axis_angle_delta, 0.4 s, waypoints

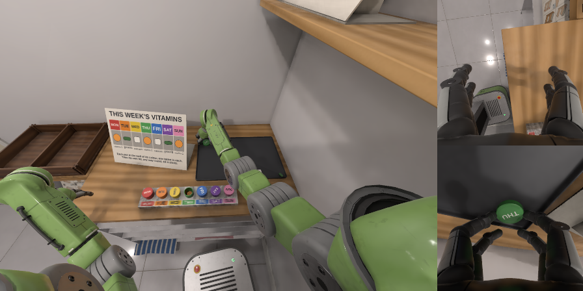R 740 -52 27, 35 8 -93, -23 97 0, 43, tips 18 -29 146, 18 30 146, -18 21 145, -18 -22 145. L 384 503 107, 8 27 -96, 96 -29 0, 126, tips 18 74 147, 18 -74 147, -18 -74 147, -18 74 147. Base. Camera 110 -13 697, 64 -12 -76, -19 -98 0

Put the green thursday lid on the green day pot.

right position: 0.0 0.0 1.1; rotation: -0.94 -0.23 0.24 0.2; gripper: 2.7; thumb: 0.0 1.1 -0.2; index: 0.0 -1.4 -0.3; middle: 0.0 -0.6 -0.1; ring: 0.0 0.7 -0.1
left position: 0.0 0.0 0.0; rotation: 0.18 0.98 -0.02 0.1
base: 0.0 0.0 0.0
